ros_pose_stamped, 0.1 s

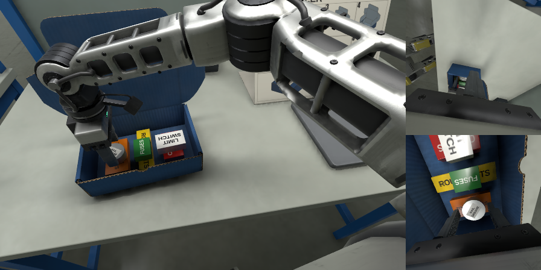R 441 91 57, 0 0 -100, -100 5 0, 63. L 477 311 202, -2 -35 -94, 100 -6 0, 0. Base. Head -18 50. Camera 114 -24 436, 61 -20 -77, -31 -95 0
right_pose: {position: {x: 0.4414, y: 0.0910, z: 0.0569}, orientation: {x: -0.691, y: 0.723, z: -0.001, w: 0.003}}
right_gripper: {position: 0.0630}
left_pose: {position: {x: 0.4772, y: 0.3106, z: 0.2023}, orientation: {x: 0.716, y: 0.676, z: -0.128, w: 0.121}}
left_gripper: {position: 0.0000}
base: {forward: 0.0000, left: 0.0000, turn_left: 0.000}
head: {pan: -0.316, tilt: 0.871}

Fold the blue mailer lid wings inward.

right_pose: {position: {x: 0.4407, y: 0.0800, z: 0.0990}, orientation: {x: -0.691, y: 0.723, z: 0.000, w: 0.002}}
left_pose: {position: {x: 0.4770, y: 0.3105, z: 0.2025}, orientation: {x: 0.716, y: 0.676, z: -0.128, w: 0.121}}
left_gripper: {position: 0.0003}
base: {forward: -0.0001, left: -0.0001, turn_left: 0.000}
